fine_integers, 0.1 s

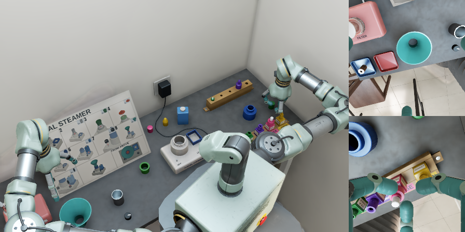R 220 -609 118, 0 0 -100, -96 -26 0, 26, tips 0 -21 132, 18 10 132, -19 10 132. L 514 286 285, 0 0 -100, 0 -100 0, 142, tips 0 82 147, 71 -41 147, -71 -41 147. Base. Camera -239 459 1378, 45 -45 -77, -72 -70 -2
21993,-60889,11808,-24949,19058,-1,2647,0,-2123,13206,1833,1042,13246,-1866,1045,13241,51435,28597,28469,-31407,-12,14,14210,0,8201,14657,7109,-4105,14653,-7110,-4104,14652,0,0,0

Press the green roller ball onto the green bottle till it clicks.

29004,-58068,12330,-25277,18620,25,2695,0,-2145,13212,1881,1041,13238,-1894,1047,13236,51519,28588,28417,-31407,-8,31,14210,0,8201,14656,7110,-4105,14652,-7110,-4105,14652,2,-11,-2
